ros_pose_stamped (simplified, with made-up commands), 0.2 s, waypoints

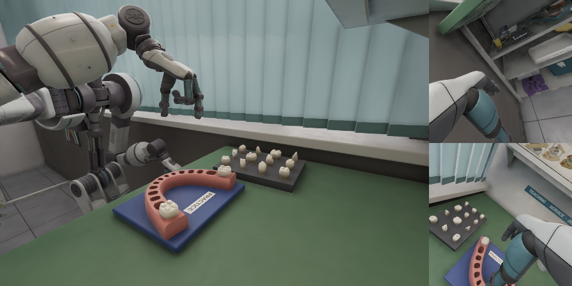R 646 -253 1340, -1 0 -100, 99 -11 -1, 66, tips 22 -3 154, 22 112 155, 8 54 93. L 353 126 846, 0 0 -100, -100 0 0, 119, tips 21 14 152, 30 -130 154, 6 -130 154. Base. Camera 933 -763 1423, -33 89 -30, 94 34 -4
right_pose: {position: {x: 0.6457, y: -0.2530, z: 1.3399}, orientation: {x: -0.746, y: -0.666, z: 0.003, w: 0.002}}
right_gripper: {position: 0.0660}
right_thumb: {thumb_x: 0.0217, thumb_y: -0.0034, thumb_z: 0.1536}
right_index: {index_x: 0.0219, index_y: 0.1115, index_z: 0.1547}
right_middle: {middle_x: 0.0084, middle_y: 0.0544, middle_z: 0.0931}
left_pose: {position: {x: 0.3531, y: 0.1257, z: 0.8455}, orientation: {x: -0.707, y: 0.707, z: 0.001, w: 0.000}}
left_gripper: {position: 0.1190}
left_thumb: {thumb_x: 0.0214, thumb_y: 0.0135, thumb_z: 0.1519}
left_index: {index_x: 0.0300, index_y: -0.1296, index_z: 0.1536}
left_middle: {middle_x: 0.0058, middle_y: -0.1301, middle_z: 0.1545}
base: {forward: 0.0000, left: 0.0000, turn_left: 0.000}

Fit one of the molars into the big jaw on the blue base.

right_pose: {position: {x: 0.6756, y: -0.2179, z: 1.3179}, orientation: {x: -0.752, y: -0.660, z: 0.000, w: -0.001}}
right_gripper: {position: 0.0529}
right_thumb: {thumb_x: 0.0217, thumb_y: 0.0066, thumb_z: 0.1536}
right_index: {index_x: 0.0219, index_y: 0.1006, index_z: 0.1547}
right_middle: {middle_x: 0.0084, middle_y: 0.0544, middle_z: 0.0930}
left_pose: {position: {x: 0.3534, y: 0.1260, z: 0.8456}, orientation: {x: -0.707, y: 0.707, z: 0.000, w: 0.000}}
left_index: {index_x: 0.0300, index_y: -0.1295, index_z: 0.1536}
base: {forward: 0.0001, left: 0.0000, turn_left: 0.000}
